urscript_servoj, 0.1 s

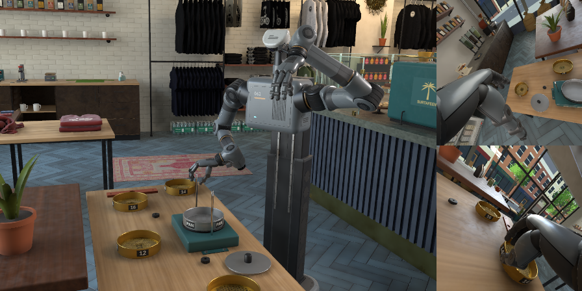R joints -24 39 -48 122 -52 -96 110, 322 -276 94, 24 -33 -91, 52 -75 41, 28, tips 16 24 124, 26 69 125, 6 69 125, -15 69 121. L joints 63 80 -21 116 82 -98 47, 542 272 574, 0 0 -100, -100 0 0, 96, tips 17 13 122, 29 -106 123, 6 -107 125, -18 -107 121. Torso joints 744. Base. Camera 1891 949 746, -80 -56 -23, -58 82 2
servoj([-0.4275, 0.6740, -0.8417, 2.1243, -0.9150, -1.6755, 1.9118]) # right
rq_move(180) # right
set_thumb([0.016, 0.024, 0.124]) # right
set_index([0.026, 0.069, 0.125]) # right
set_middle([0.006, 0.069, 0.125]) # right
set_ring([-0.015, 0.069, 0.121]) # right
servoj([1.0984, 1.4048, -0.3653, 2.0282, 1.4297, -1.7065, 0.8186]) # left
rq_move(0) # left
set_thumb([0.017, 0.013, 0.122]) # left
set_index([0.029, -0.106, 0.123]) # left
set_middle([0.006, -0.107, 0.125]) # left
set_ring([-0.018, -0.107, 0.121]) # left
set_torso([0.744])
set_base([0.000, 0.000, 0.0000])

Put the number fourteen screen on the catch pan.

servoj([-0.5094, 0.7032, -0.7989, 2.1129, -0.8992, -1.6861, 2.0153]) # right
rq_move(179) # right
set_index([0.025, 0.069, 0.125]) # right
set_ring([-0.015, 0.070, 0.121]) # right
servoj([1.0984, 1.4040, -0.3665, 2.0280, 1.4281, -1.7062, 0.8186]) # left
set_base([0.000, 0.000, 0.0001])
